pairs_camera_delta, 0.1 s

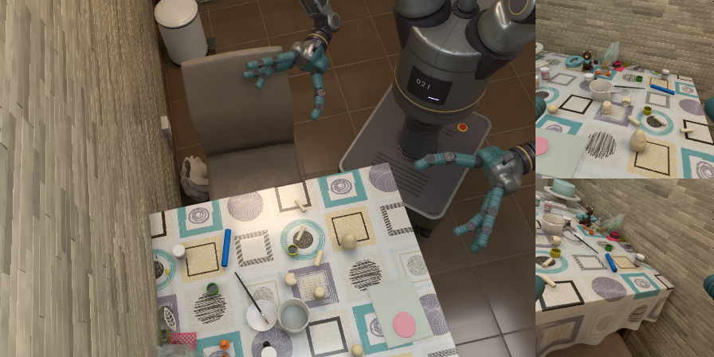R 70 -278 1757, -43 84 -33, -87 -48 -9, 190, tips 0 -111 232, 37 164 207, 0 107 235, -37 164 207. L 499 51 1455, -91 42 -2, -40 -85 35, 190, tips 0 111 232, 37 -164 206, 0 -107 235, -37 -164 206. Camera 1669, -7 -46 -89

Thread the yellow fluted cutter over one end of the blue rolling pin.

R: position x=-25 y=+50 z=-11 rotation rx=+0.3 ry=+0.1 rz=+0.1 grip=-16 thumb thumb_x=+0 thumb_y=+8 thumb_z=-1 index index_x=+0 index_y=-1 index_z=+0 middle middle_x=+0 middle_y=-11 middle_z=-1 ring ring_x=+0 ring_y=-1 ring_z=+0 | L: position x=-25 y=+30 z=+30 rotation rx=+3.9 ry=+4.8 rz=-1.1 grip=-16 thumb thumb_x=+0 thumb_y=-8 thumb_z=+0 index index_x=+0 index_y=+0 index_z=+0 middle middle_x=+0 middle_y=+11 middle_z=+0 ring ring_x=+0 ring_y=+0 ring_z=+0
